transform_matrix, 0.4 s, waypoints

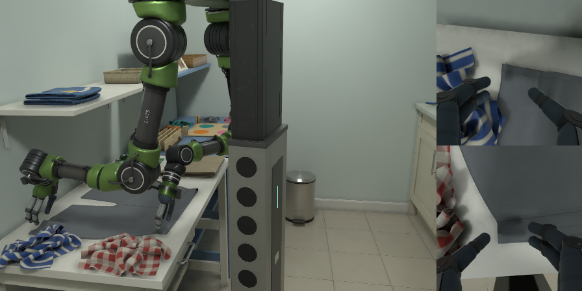R 202 92 843, 24 5 -97, 22 -98 0, 56, tips 0 -37 145, 12 36 146, -12 36 146. L 591 253 872, 31 7 -95, 22 -98 0, 55, tips 0 37 145, 12 -35 146, -12 -36 147. Base. Camera -472 1099 1451, 39 -88 -28, -91 -40 -3
right matrix: 0.946 0.221 0.237 0.202 0.215 -0.975 0.050 0.092 0.242 0.004 -0.970 0.843; gripper: 0.056; thumb: 0.000 -0.037 0.145; index: 0.012 0.036 0.146; middle: -0.012 0.036 0.146
left matrix: 0.926 0.219 0.307 0.591 0.207 -0.976 0.071 0.253 0.315 -0.003 -0.949 0.872; gripper: 0.055; thumb: 0.000 0.037 0.145; index: 0.012 -0.035 0.146; middle: -0.012 -0.036 0.147
base: 0.000 0.000 0.000

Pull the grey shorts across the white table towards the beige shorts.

right matrix: 0.959 0.221 0.177 0.200 0.222 -0.975 0.016 0.089 0.177 0.024 -0.984 0.820; thumb: 0.000 -0.037 0.146
left matrix: 0.967 0.217 0.135 0.605 0.212 -0.976 0.051 0.251 0.143 -0.021 -0.990 0.820; gripper: 0.056; index: 0.012 -0.036 0.146
